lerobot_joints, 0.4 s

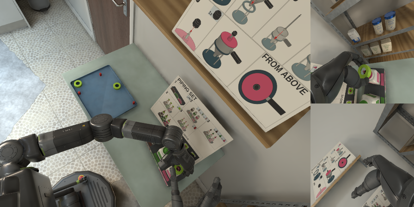R joints 69 -1 -2 121 11 -80 84, 531 -123 553, 63 77 11, 73 -63 26, 96, tips 15 -12 123, 21 106 124, 4 106 125, -13 107 122, -28 104 102. L joints 88 0 -55 50 76 -77 -12, 605 -89 190, -12 -7 -99, -52 86 0, 40, tips 15 -18 124, 24 -74 125, 6 -73 125, -10 -42 56, -22 -42 51. Torso joints 238. Base. Camera 359 -83 1067, 30 34 -89, 88 -45 13
{"right_j1.pos": 69.2, "right_j2.pos": -1.2, "right_j3.pos": -2.3, "right_j4.pos": 121.0, "right_j5.pos": 11.3, "right_j6.pos": -80.2, "right_j7.pos": 84.4, "right_grip.pos": 100, "right_thumb_x.pos": 15.0, "right_thumb_y.pos": -12.0, "right_thumb_z.pos": 123.1, "right_index_x.pos": 21.1, "right_index_y.pos": 105.7, "right_index_z.pos": 124.2, "right_middle_x.pos": 3.9, "right_middle_y.pos": 106.3, "right_middle_z.pos": 125.3, "right_ring_x.pos": -12.5, "right_ring_y.pos": 106.7, "right_ring_z.pos": 121.6, "right_little_x.pos": -28.1, "right_little_y.pos": 104.4, "right_little_z.pos": 102.2, "left_j1.pos": 87.8, "left_j2.pos": -0.4, "left_j3.pos": -54.6, "left_j4.pos": 50.3, "left_j5.pos": 76.4, "left_j6.pos": -76.7, "left_j7.pos": -12.4, "left_grip.pos": 42, "left_thumb_x.pos": 15.2, "left_thumb_y.pos": -18.2, "left_thumb_z.pos": 124.1, "left_index_x.pos": 24.2, "left_index_y.pos": -73.6, "left_index_z.pos": 125.4, "left_middle_x.pos": 6.4, "left_middle_y.pos": -73.2, "left_middle_z.pos": 125.1, "left_ring_x.pos": -10.0, "left_ring_y.pos": -42.0, "left_ring_z.pos": 56.2, "left_little_x.pos": -22.0, "left_little_y.pos": -42.0, "left_little_z.pos": 50.8, "t1.pos": 237.7, "forward.pos": 0.0, "left.pos": 0.0, "turn_left.pos": 0.0}

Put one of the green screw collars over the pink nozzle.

{"right_j1.pos": 69.0, "right_j2.pos": -1.2, "right_j3.pos": -2.3, "right_j4.pos": 121.0, "right_j5.pos": 11.3, "right_j6.pos": -80.1, "right_j7.pos": 84.4, "right_grip.pos": 100, "right_thumb_x.pos": 14.9, "right_thumb_y.pos": -12.0, "right_thumb_z.pos": 123.1, "right_index_x.pos": 21.1, "right_index_y.pos": 105.6, "right_index_z.pos": 124.2, "right_middle_x.pos": 3.9, "right_middle_y.pos": 106.3, "right_middle_z.pos": 125.3, "right_ring_x.pos": -12.6, "right_ring_y.pos": 106.7, "right_ring_z.pos": 121.6, "right_little_x.pos": -28.1, "right_little_y.pos": 104.3, "right_little_z.pos": 102.2, "left_j1.pos": 85.4, "left_j2.pos": 0.4, "left_j3.pos": -57.1, "left_j4.pos": 50.8, "left_j5.pos": 77.0, "left_j6.pos": -73.6, "left_j7.pos": -13.3, "left_grip.pos": 27, "left_thumb_x.pos": 16.9, "left_thumb_y.pos": -39.7, "left_thumb_z.pos": 119.5, "left_index_x.pos": 22.8, "left_index_y.pos": -61.8, "left_index_z.pos": 123.2, "left_middle_x.pos": 6.2, "left_middle_y.pos": -62.5, "left_middle_z.pos": 122.1, "left_ring_x.pos": -10.5, "left_ring_y.pos": -41.5, "left_ring_z.pos": 56.9, "left_little_x.pos": -21.6, "left_little_y.pos": -42.1, "left_little_z.pos": 50.6, "t1.pos": 238.2, "forward.pos": 0.0, "left.pos": -0.1, "turn_left.pos": 0.0}
